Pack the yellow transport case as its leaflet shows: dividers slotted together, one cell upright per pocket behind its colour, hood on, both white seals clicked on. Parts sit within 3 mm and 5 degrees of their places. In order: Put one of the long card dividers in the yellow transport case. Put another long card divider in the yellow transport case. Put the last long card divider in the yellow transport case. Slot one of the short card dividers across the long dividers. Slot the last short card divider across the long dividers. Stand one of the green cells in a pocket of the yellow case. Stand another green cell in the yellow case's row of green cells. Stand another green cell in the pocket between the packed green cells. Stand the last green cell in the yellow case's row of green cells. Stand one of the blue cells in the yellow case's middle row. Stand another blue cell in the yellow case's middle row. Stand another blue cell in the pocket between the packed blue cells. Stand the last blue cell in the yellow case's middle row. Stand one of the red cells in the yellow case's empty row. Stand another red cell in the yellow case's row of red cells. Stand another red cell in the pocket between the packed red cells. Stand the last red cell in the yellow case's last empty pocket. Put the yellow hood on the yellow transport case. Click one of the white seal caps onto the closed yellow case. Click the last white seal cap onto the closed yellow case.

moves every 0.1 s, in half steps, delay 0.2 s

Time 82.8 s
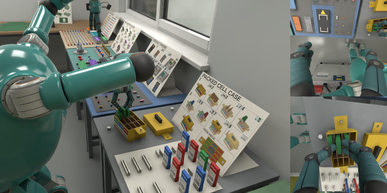C527 R480644503504600503587496549013t500485645i512515647m488516646e499565433 L442569570501600500537500407126t500575645i512426647m488426647e377547587

R502480499t500489500
R514486490i500505500
R527496475499502502500m500502500
R549500456
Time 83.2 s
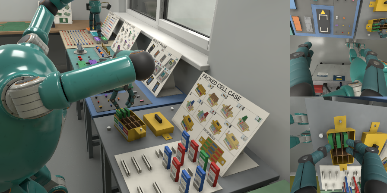C527 R481641503504600503587495549038t500472645i512527647m488527647e499563432 L442569570501600500537500407126t500575645i512426647m488426647e377547587

R566500443500502500500
R574502435498502499500e515496429
R579502432498502499500e512496428
R579498432500502500500e508498427
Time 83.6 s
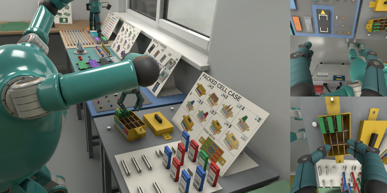C527 R494641491503600502588496548039t500471645i512528647m488528647e503563418 L442569570501600500537500407126t500575645i512426647m488426647e377547587

R580500430500502500500
R580502428
R580502430498502501500
R579498432498504501500
